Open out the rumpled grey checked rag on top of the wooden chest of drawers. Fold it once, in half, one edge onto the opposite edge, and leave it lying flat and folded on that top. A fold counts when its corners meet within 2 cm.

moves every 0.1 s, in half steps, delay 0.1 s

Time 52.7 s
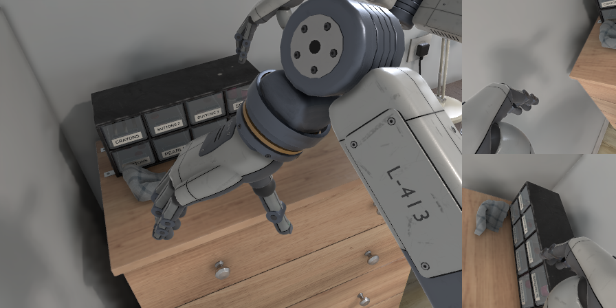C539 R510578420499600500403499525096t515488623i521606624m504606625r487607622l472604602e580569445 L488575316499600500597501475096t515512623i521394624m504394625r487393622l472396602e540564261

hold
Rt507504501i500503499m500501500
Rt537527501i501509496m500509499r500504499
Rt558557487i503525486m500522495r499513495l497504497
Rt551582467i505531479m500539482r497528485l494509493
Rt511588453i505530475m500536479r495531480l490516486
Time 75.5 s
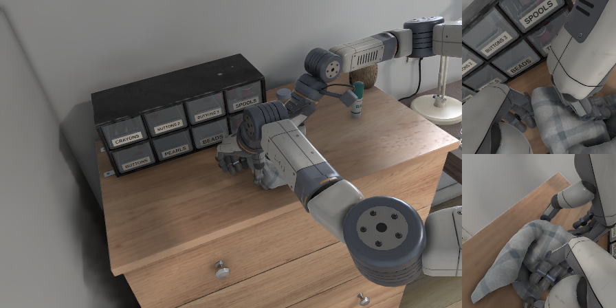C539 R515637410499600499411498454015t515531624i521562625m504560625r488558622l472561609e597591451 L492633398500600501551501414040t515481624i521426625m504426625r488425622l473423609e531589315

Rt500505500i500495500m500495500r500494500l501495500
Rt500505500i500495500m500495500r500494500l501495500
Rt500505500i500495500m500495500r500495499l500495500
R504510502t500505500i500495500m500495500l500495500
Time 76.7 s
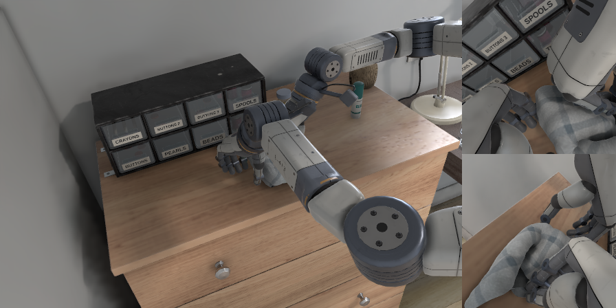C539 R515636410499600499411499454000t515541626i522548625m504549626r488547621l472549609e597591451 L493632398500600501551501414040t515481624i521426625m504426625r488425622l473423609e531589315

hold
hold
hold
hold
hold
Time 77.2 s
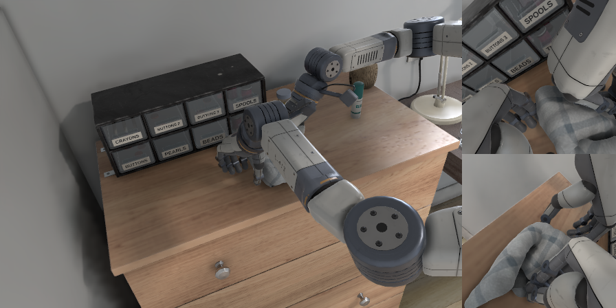C539 R515636410499600499411499454000t515541626i522549625m503548626r488547621l472549609e597591451 L492632398500600501551501414040t515481624i521426625m504426625r488425622l473423609e531589315

hold
hold
R501510501
hold
R501508501
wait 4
R501506501t502520493i498490496m501494497 L497498497
R501500501t503528489i497486494m502492496 L493492493
R501490501t503529488 L489482486
R500478500t503529488i497486494 L485476478
R500470500i495488494m500491495 L484472466500502500500
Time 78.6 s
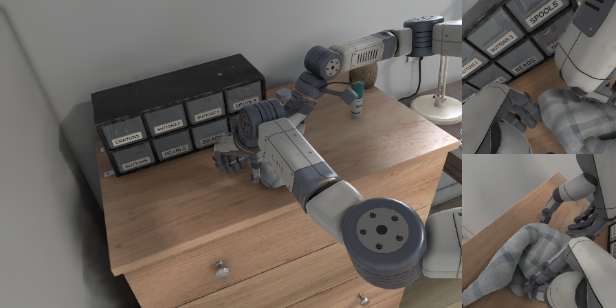C539 R515635410500600499411499454000t516544625i525547625m505549627r488547621l472549609e597590451 L491630396499600501551501414040t515481624i521426625m504426625r488425622l473423609e531588314

R499468501500502500500 L487470454
R499466501500504500500i499483493 L489468444
R496466501500508500500 L492468436499502499500e493486443
R494470503500510500500 L498472431499504499500e495486439
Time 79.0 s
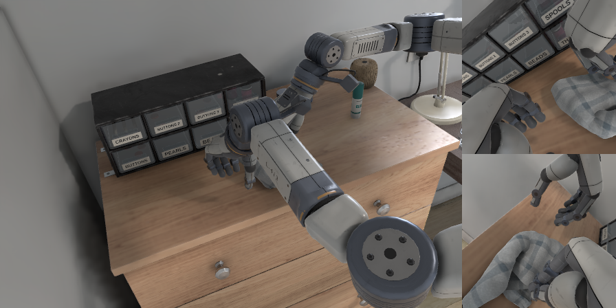C539 R515628411499600500410499456000t512546625i520551626m505548626r488547621l472549609e597588451 L488623385499600501550501414040t515481624i521426625m504426625r488425622l473423609e529586306

R494474503500512500500 L503478434499506499500e500490436
R496480504501512499500 L506486439500506500500
R494486503501512499500t501497500i498501500m499502499r500504500l500504500 L507490449499504499500
L508496465499504499500
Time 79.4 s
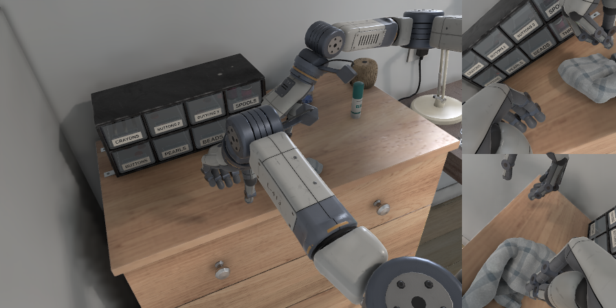C539 R514623411500600500407500464000t514546625i523549625m505548626r488547621l472549609e595586451 L489619371499600500547501412040t515481624i521426625m504426625r488425622l473423609e529584292

R499498501500504500500 L505500482
Rt501504498i499497498m500499499 L503500492
Ri500497499 L500500497
Rt502504499m500499500
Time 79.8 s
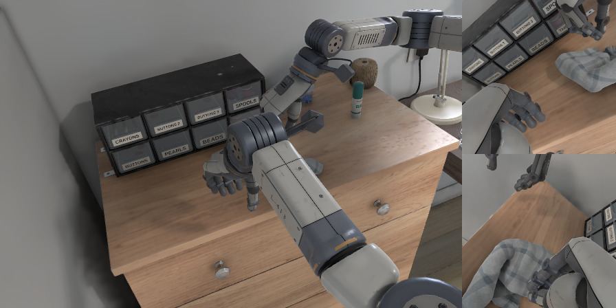C539 R513622411500600500406500467000t514543625i521551625m504550625r488551621l472553609e595586451 L490618367500600500546500411040t515481624i521426625m504426625r488425622l473423609e530584287

Rt502504499
Rt501503499i499498499
Rt501503499
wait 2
Ri500498500
hold
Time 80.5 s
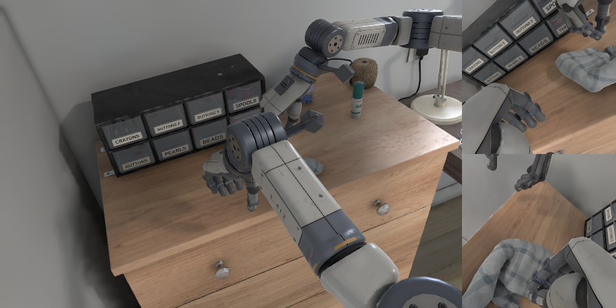C539 R513622411500600500406500467000t513543624i521551625m504550625r488551621l472553609e595586451 L490618367500600500546500411040t515481624i521426625m504426625r488425622l473423609e530584288

Rt501503499
Rt501502499i500499499
hold
Rt501502499
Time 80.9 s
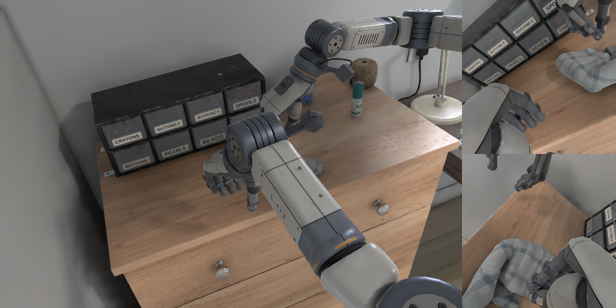C539 R513622411500600500406500467000t513542624i521551626m504550625r488551621l472553609e595586451 L490618367500600500546500411040t515481624i521426625m504426625r488425622l473423609e530584288

hold
Rt501503499
Ri501502500
Rt501503499
hold
Rt501502499
hold
Rt501503499
Rt501504499
hold
hold
Rt501503499
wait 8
Ri501503501
hold
hold
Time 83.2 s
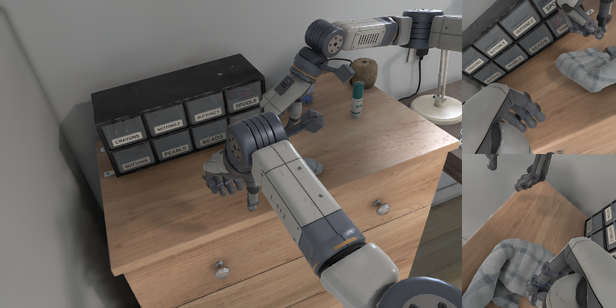C539 R513622411500600500406500467000t513541624i522549625m504550625r488551621l472553609e595586451 L490618367500600500546500411040t515481624i521426625m504426625r488425622l473423609e530584288

Ri500502500
hold
hold
Ri500502500
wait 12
Rt500503499
hold
hold
hold
Ri501503501
hold
hold
Ri500502500
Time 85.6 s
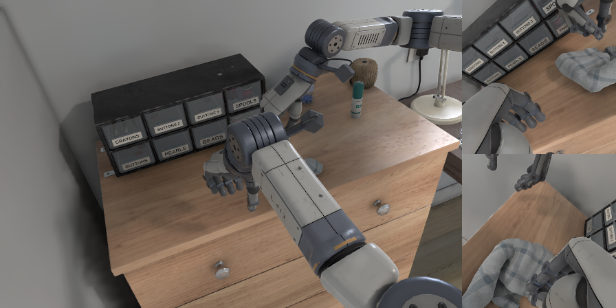C539 R513622411500600500406500467000t513541624i522550626m504550625r488551621l472553609e595586451 L490618367500600500546500411040t515481624i521426625m504426625r488425622l473423609e530584288

Ri500501500
hold
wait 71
R504502502498506504500
R508504503498512510500
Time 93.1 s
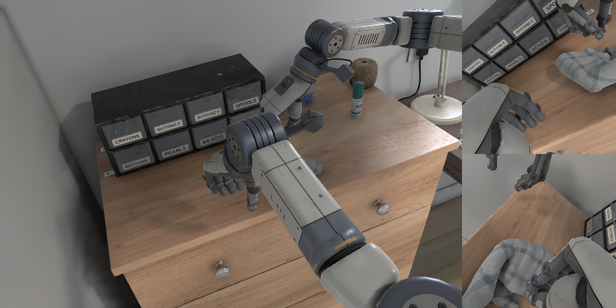C539 R513622411500600500406500467000t513541624i522549625m504550625r488551621l472553609e595586451 L490618367500600500546500411040t515481624i521426625m504426625r488425622l473423609e530584288

R513510502497518517500
R516514502495522521500
R516524502495522521500
R513530502495522521500
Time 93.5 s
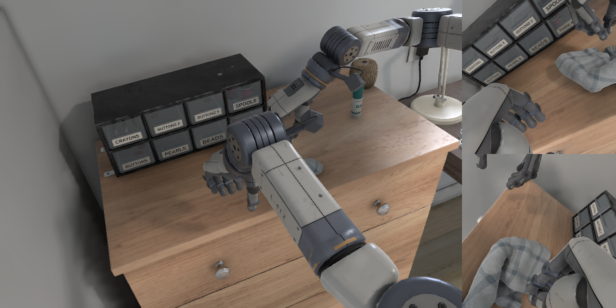C539 R515624412491600498403491477000t513541624i522549625m504550625r488551621l472553609e602587453 L490618367500600500546500411040t515481624i521426625m504426625r488425622l473423609e530584288

R510538499497516517500
R506540500498508510500
R500536500
R497530500
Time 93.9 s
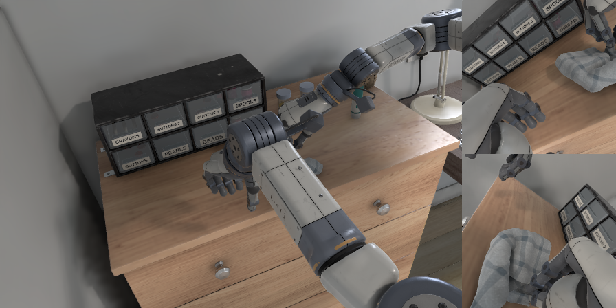C539 R517631412476597497403476490000t513541624i522549625m504550625r488551621l472553609e609590454 L490618367500600500546500411040t515481624i521426625m504426625r488425622l473423609e530584288

R496520498
R497512500
Rt501511497i500496498m501495499r500496500l500496500
Rt502521494i499491496m501492498
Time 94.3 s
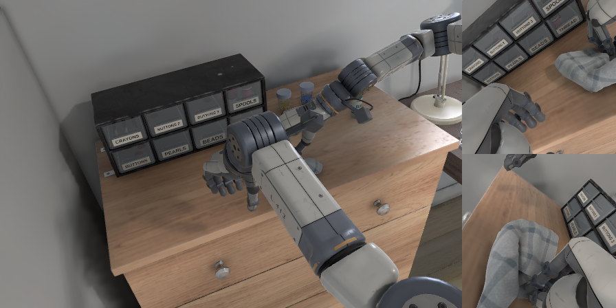C539 R516636412476597497403476491000t513541624i522549625m504550625r488551621l472553609e609592453 L490618367500600500546500411040t515481624i521426625m504426625r488425622l473423609e530584288

Rt504528489i498487494m501491496
hold
Rt505526489m501491495
hold
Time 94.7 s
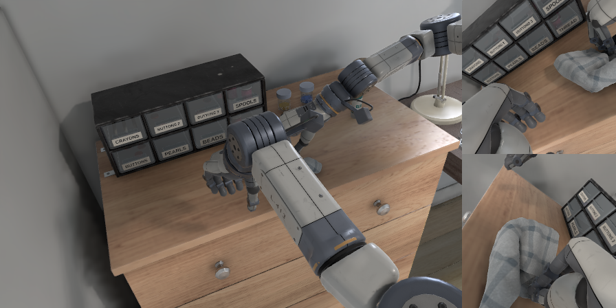C539 R516636412476597497403476491000t509544624i517546624m504550627r488547621l472549609e609592453 L490618367500600500546500411040t515481624i521426625m504426625r488425622l473423609e530584288

R499502501t508527489
R499504501i502488495
R500506500t508528489
R500506500
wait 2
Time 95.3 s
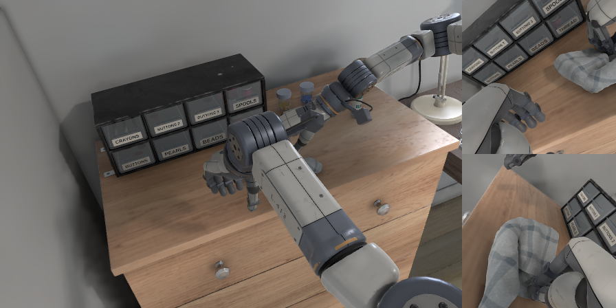C539 R516636412476597498403476491000t511545625i519547624m505551627r488547621l472549609e609592453 L490618367500600500546500411040t515481624i521426625m504426625r488425622l473423609e530584288

R497506500t507525489m500489494l500501500
R490504504500502494500t506513495i501496498m499498497r499506501l500505500
R484504507500502492500t504493499i501511501m499508498r499513501l498514501
R484502504500500489500t505487500i501516502m500512499r500517501l500516500
R490502501500500489500t504480500i500516500r501511500l501514500
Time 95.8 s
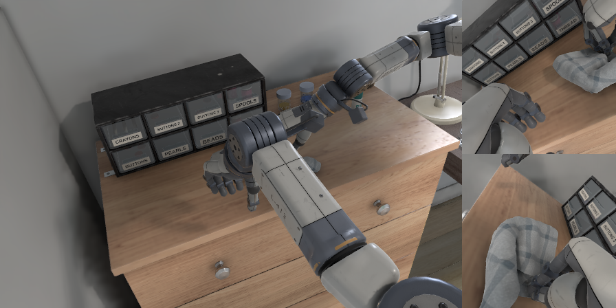C539 R515636412479598498403479491000t511545624i520550625m504554626r487553622l472554610e606592453 L490618367500600500546500411040t515481624i521426625m504426625r488425622l473423609e530584288

R492502500500500492500t503480501i501512500m500509500r501508499
R494502500500500492500t502483500l501504500
R494504500500500492500t501486500
R494504500
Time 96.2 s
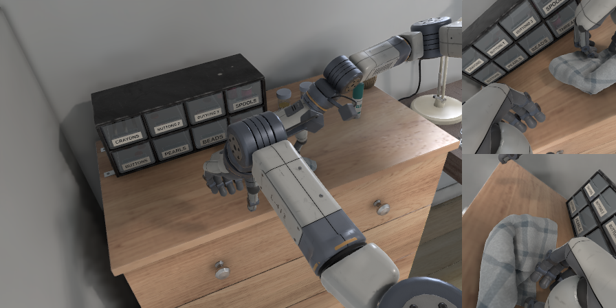C539 R513636413486599498401486491023t516528623i521566626m504565626r488566621l472568610e602592452 L490618367500600500546500411040t515481624i521426625m504426625r488425622l473423609e530584288

R496504498502500496500t500492501
R496504498502500496500t500505501i499496499m500498499r500494500l500494500
Rt500516498i499492497m500495498
Rt501525495i499488497m500493498
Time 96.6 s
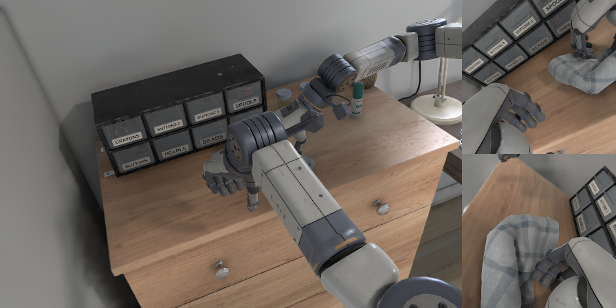C539 R512636412490599499401489491030t516521623i521566625m504566625r488566621l473567610e599593451 L490618367500600500546500411040t515481624i521426625m504426625r488425622l473423609e530584288

Rt501521494i500491497
Rt501510497i500495499r500498500l500498500
Rt500499501i500499500r500496500l500496500
Rt499495502i500500501m500500501
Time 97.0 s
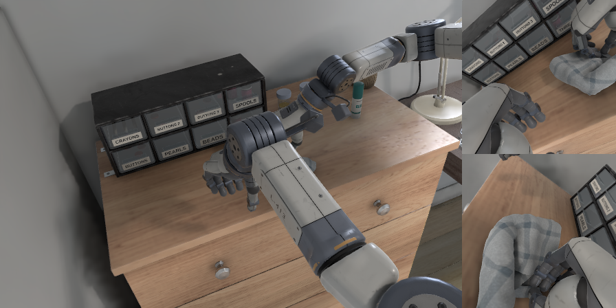C539 R512637412490599499401490491001t517542620i521556623m504559623r488560621l472562610e599593451 L490618367500600500546500411040t515481624i521426625m504426625r488425622l473423609e530584288

Rt499493503i500501501r500497500l500497500
Rr500498500l500498500
Rt499496502i500501501r500498500l500498500
Rt500497501m500499500
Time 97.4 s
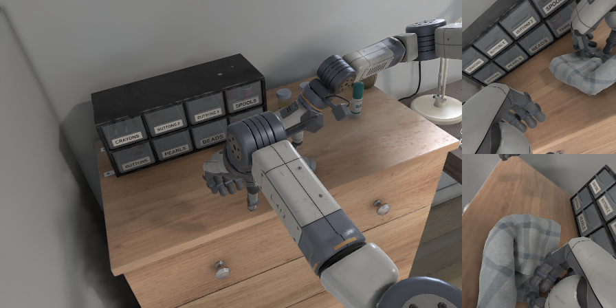C539 R512637412490599499401490491007t516536622i521557624m504560624r488556621l472558610e599593451 L490618367500600500546500411040t515481624i521426625m504426625r488425622l473423609e530584288

Rt500497501r500498500
Rt500497501m500499501l500499500
hold
Rt500497501l500499500
Rr500499500
Rl500499500
Rt500496501i500502501m500501500r499502501l500502500
Rt500493501i500507501m500506500r499509501l499509500
Rt499491501i500510501m500510500r500510500l500511500
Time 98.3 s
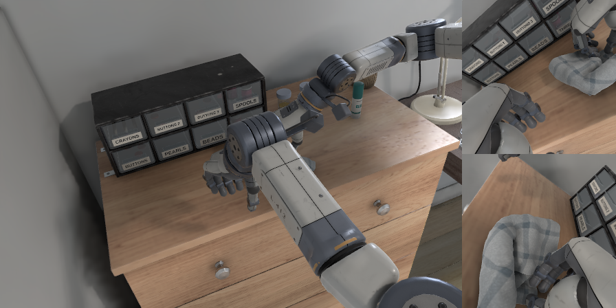C539 R512636412490599499401490491009t516534623i521558625m504559625r488553621l472556610e599593451 L490618367500600500546500411040t515481624i521426625m504426625r488425622l473423609e530584288

Rt499491501i500509500m500509500r500514500l501513500
Rt500491501r500509500l501508500
Rt500492501r500506500l501505499
Rt500492501
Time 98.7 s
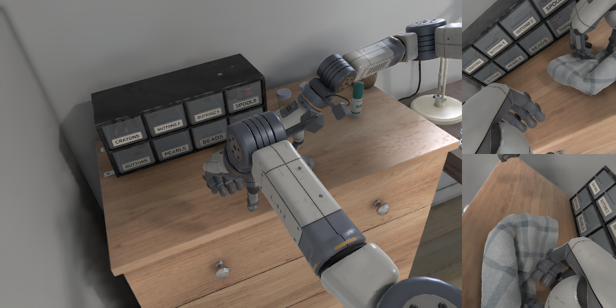C539 R511636412490599499401490491025t515528624i521568625m504568625r487568622l473570610e599593451 L490618367500600500546500411040t515481624i521426625m504426625r488425622l473423609e530584288

Rt500492501
R499506501
R497506500
R496506498
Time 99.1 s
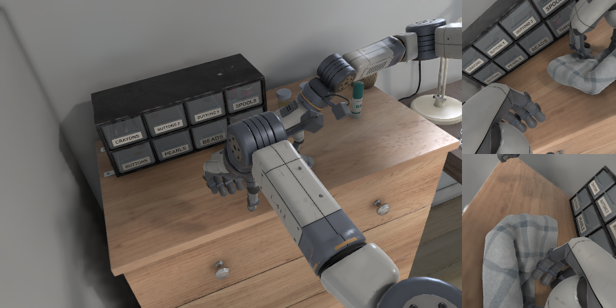C539 R511636412490599499401489491030t515524624i521569625m504569625r487570622l473571609e599593451 L490618367500600500546500411040t515481624i521426625m504426625r488425622l473423609e530584288

R494506500
R494504500
hold
R497506500t500500501
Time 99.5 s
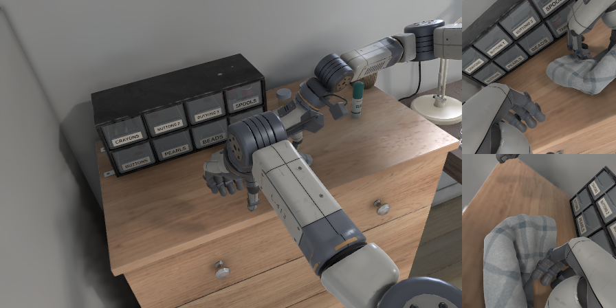C539 R510636412490599499401490491033t515521625i521569625m504569625r487570622l473571609e598593450 L490618367500600500546500411040t515481624i521426625m504426625r488425622l473423609e530584288

Rt500501500
R499506501t500502500
Rt501503500
R499504501t501504500
hold
Rt501504500
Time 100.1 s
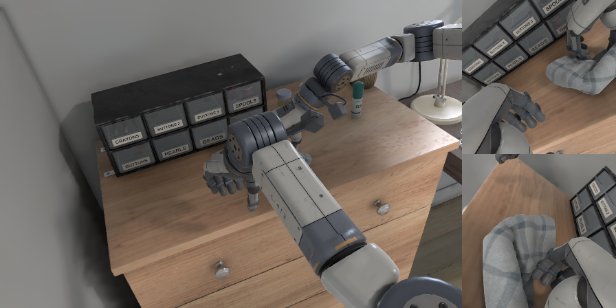C539 R510636412490600499401490491032t515522625i521569625m504569625r487570622l473571609e598593450 L490618367500600500546500411040t515481624i521426625m504426625r488425622l473423609e530584288

hold
R500504500t500506500i500496500m500496500r500496500l500497500
R503504500501498501500t500508498i500496499m500497499r500493500l500493500
R504504499504496502500t501517495i500491498m500495498r500493500
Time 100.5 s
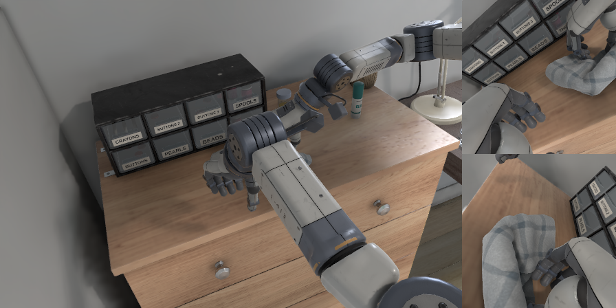C539 R510636412490599499401490491026t515527625i521567625m504567625r487568622l473570609e598593450 L490618367500600500546500411040t515481624i521426625m504426625r488425622l473423609e530584288

R504504499507494502500t502523493i500488497m501494498r500494500l500494500
R504504499510492502500t502517495i500491498r500497500
R504504499510492502500t501508498r500498500
R501504499507494499500t500499501m500498500r500497500l500497500
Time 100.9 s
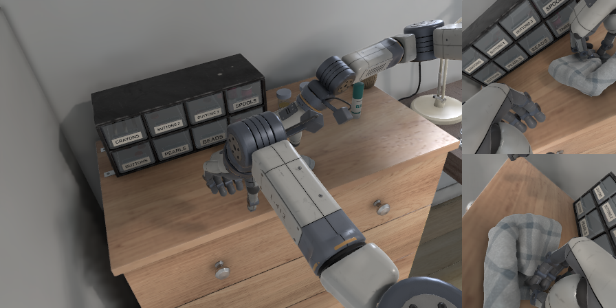C539 R511637412489599504402490485000t517547619i521557623m505561623r487561622l473563609e598593450 L490618367500600500546500411040t515481624i521426625m504426625r488425622l473423609e530584288

R500504500504498499500t499495502i500500501m499499501
R500504500t499493503i500501501m499500501r500497500l500497500
Rt499493502i500502501r500498500l500498500
Rt500494502m500500501r500498500l500498500
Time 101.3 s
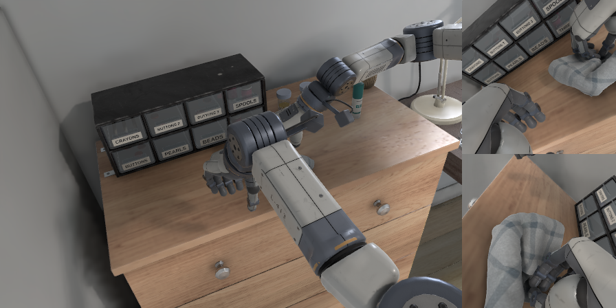C539 R511637412489599507402490483001t516542621i521557624m504560624r487557622l473559609e598593450 L490618367500600500546500411040t515481624i521426625m504426625r488425622l473423609e530584288

Ri500503501
Rt499493502
L500500500
R501506501500498500500t499493503 L506500500
R501506501499496501500i500503501m500501500 L517500500
R503506503494492503500t500494502 L534502504500498500500
R503506503490488504500r500499500l500499500 L549506506
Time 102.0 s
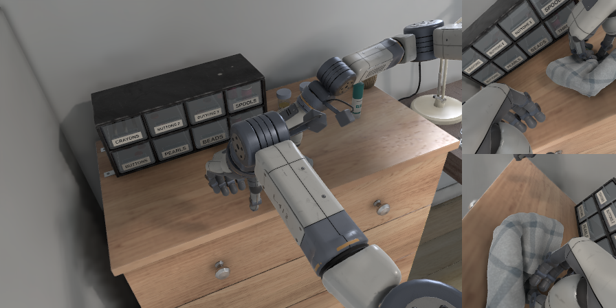C539 R511637412488599506402489482005t515540622i521559625m504560625r487556622l472558609e598593450 L491618367500600500546500411040t515481624i521426625m504426625r488425622l473423609e530584287

R503508503490484504500 L561510509499496499500
R503508503491480505500m500499500 L565514513499496499500
R504508502493478504500 L560518517500496500500
R501508501491478503500 L555522523
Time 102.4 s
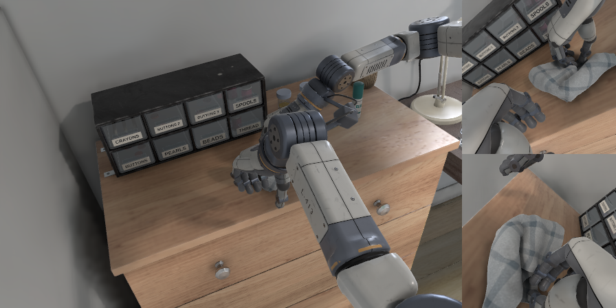C539 R511637412484599498406484471006t515540622i521560625m504561625r487555622l472557609e602592452 L504620369500600500548500412040t515481624i521426625m504426625r488425622l473423609e531586284

R501508501494480500500t500494502 L543528525
R501508501497482500500 L532534525
R500506500500484500500 L523538525
R500506500500486500500 L518542525
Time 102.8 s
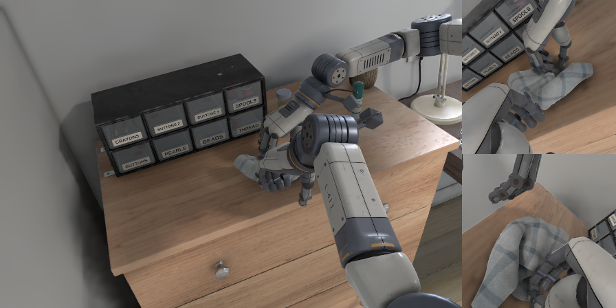C539 R511637412483598492411481458005t515540622i521560625m504560625r487555622l472557609e602591452 L513626374500600500549500413040t515481624i521426625m504426625r488425622l473423609e531590287

R500506500500490500500 L508536523
R501508501 L501528521
L495520518
L491514514
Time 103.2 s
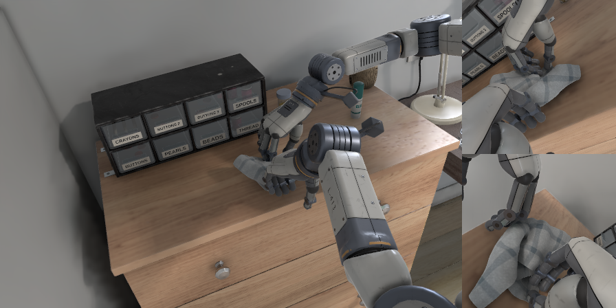C539 R511637411483598491415481452006t516539623i521560625m504560625r487555622l472557609e602591452 L516633379500600500549500413040t515481624i521426625m504426625r488425622l473423609e532594291

L491508508
L494504505
hold
L497500503
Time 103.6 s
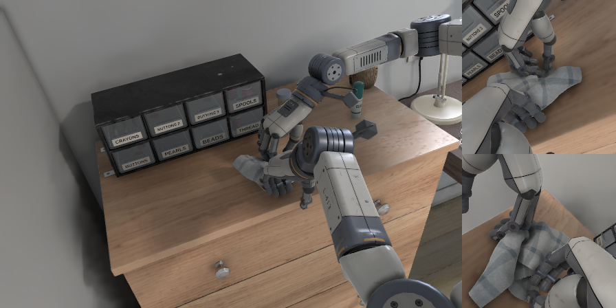C539 R511637412483598491415481452006t516539622i521560625m504560625r487555622l472557609e602591452 L514636381500600500549500413040t515481624i521426625m504426625r488425622l473423609e532595293

L499500501
hold
hold
R500506500500500497500t499493502i501502501m500502500r500503500l500503501
